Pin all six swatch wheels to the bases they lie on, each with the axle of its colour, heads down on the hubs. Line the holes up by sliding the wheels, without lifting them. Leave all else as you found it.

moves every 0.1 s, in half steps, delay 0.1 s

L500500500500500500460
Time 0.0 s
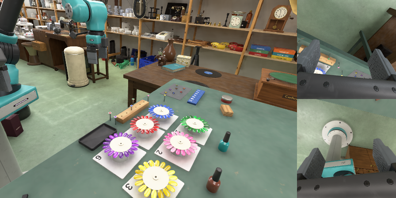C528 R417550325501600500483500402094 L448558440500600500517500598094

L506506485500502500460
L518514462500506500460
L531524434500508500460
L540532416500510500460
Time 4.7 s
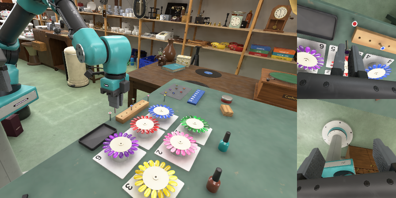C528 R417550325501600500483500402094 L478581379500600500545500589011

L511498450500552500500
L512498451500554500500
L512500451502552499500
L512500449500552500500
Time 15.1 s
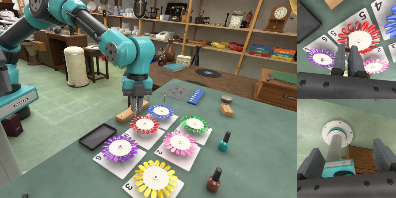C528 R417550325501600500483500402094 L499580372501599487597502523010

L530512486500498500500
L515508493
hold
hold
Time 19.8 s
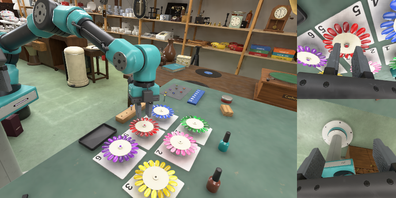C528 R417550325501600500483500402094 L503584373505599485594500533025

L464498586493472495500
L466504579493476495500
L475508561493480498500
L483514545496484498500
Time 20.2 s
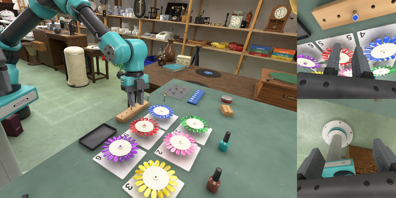C528 R417550325501600500483500402094 L495584390512598482586499551025

L487514529499490498500
L493508513
hold
hold
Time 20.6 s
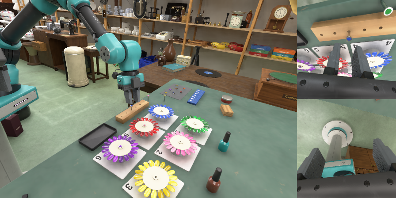C528 R417550325501600500483500402094 L492586397514597481581500558025

L502512499
L502524499
L500526500
L500518500
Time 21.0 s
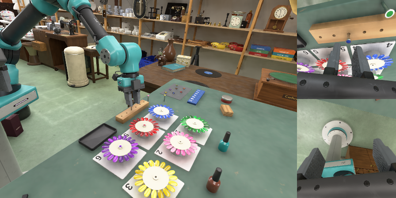C528 R417550325501600500483500402094 L493589397514597481581500558025

L501510502
L501506502
hold
hold
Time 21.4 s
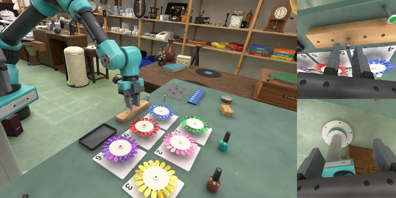C528 R417550325501600500483500402094 L493592397514597481581500558025

L500500500500500500475
hold
hold
hold
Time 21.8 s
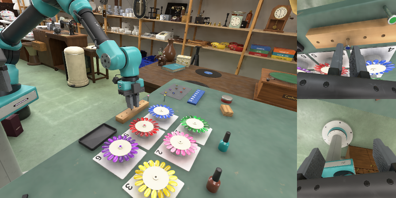C528 R417550325501600500483500402094 L493592397514597481581500558012

L500498500
L500490500
L500480500
L500466500
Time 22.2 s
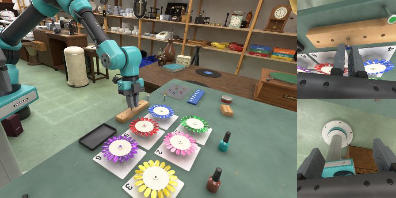C528 R417550325501600500483500402094 L493591397514597481581500558011

L500456500
L500458500
L499464498
L499478498
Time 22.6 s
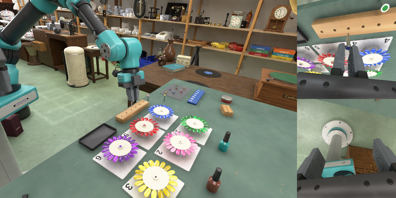C528 R417550325501600500483500402094 L493583397514597481581500558011

hold
hold
hold
L523500497
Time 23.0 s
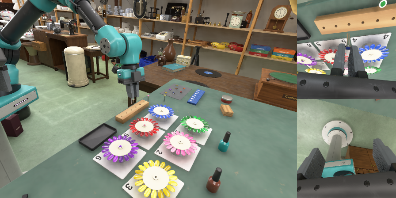C528 R417550325501600500483500402094 L493580397514597481581500558011

L546498493500498500500
L565498491
L578498488500498500500
L582500487
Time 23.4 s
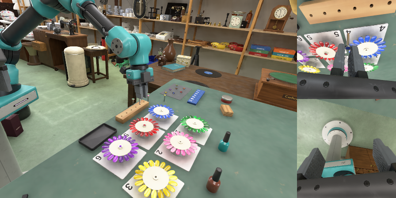C528 R417550325501600500483500402094 L504579395514597481581500559011

L574500489502498499500
L568504491
L555508491502498499500
L539510494
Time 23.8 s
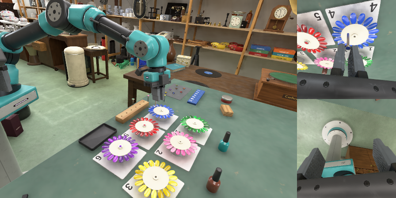C528 R417550325501600500483500402094 L519580393514597482580500560011

L527510496500498500500
L514506499
hold
hold
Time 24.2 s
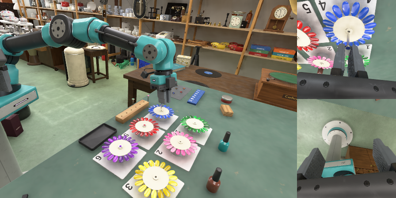C528 R417550325501600500483500402094 L524581393514597482580499561011

hold
L502504499
L504510499
L503510500
L500508500
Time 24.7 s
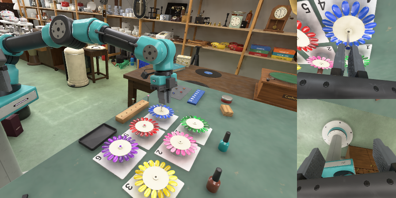C528 R417550325501600500483500402094 L525582393514597482580499561011

L500508500
L500508500
hold
hold
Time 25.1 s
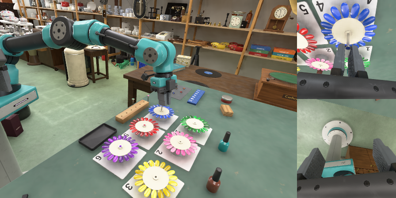C528 R417550325501600500483500402094 L525584393514597482580499561011

L500500500
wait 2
L500500497
L502500496
hold
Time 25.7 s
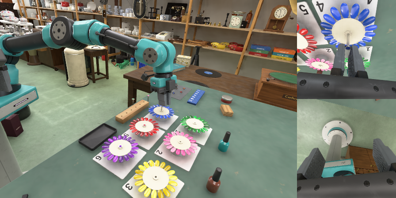C528 R417550325501600500483500402094 L525584392514597482580499561011

hold
L500502500
L500504500
L500506500
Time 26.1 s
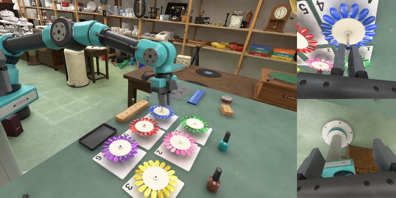C528 R417550325501600500483500402094 L525584392514597482580499561011

L500506500
hold
hold
hold
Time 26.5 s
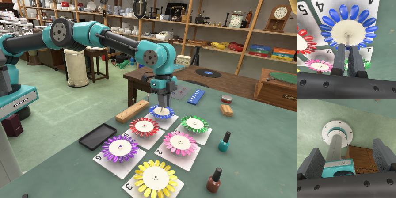C528 R417550325501600500483500402094 L525585392514597482580499561011

L500512500
L500524500
L500526500
L500520500
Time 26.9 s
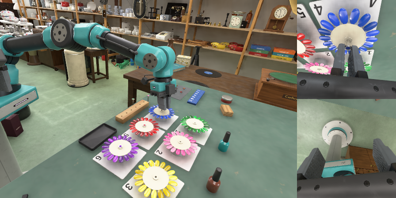C528 R417550325501600500483500402094 L525589392514597482580499561011

L500514500
L500508500
hold
L500502500500500500514
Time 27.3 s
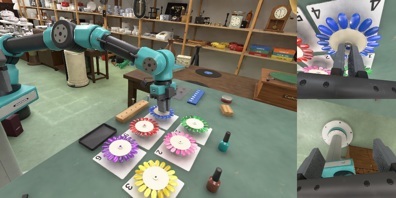C528 R417550325501600500483500402094 L525591392514597482580499561011

hold
hold
hold
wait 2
L494476508513504497500
